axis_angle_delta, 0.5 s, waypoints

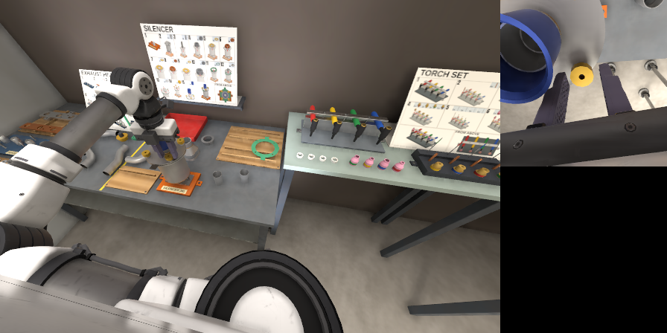R 588 360 215, 0 0 -100, 16 -99 0, 35. Base. Head 11 49. Camera 247 16 609, 65 13 -75, 20 -98 0

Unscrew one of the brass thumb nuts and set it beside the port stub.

position: 0.0 0.0 -0.6; gripper: 0.0
base: 0.0 0.0 0.0
head: -0.1 0.0
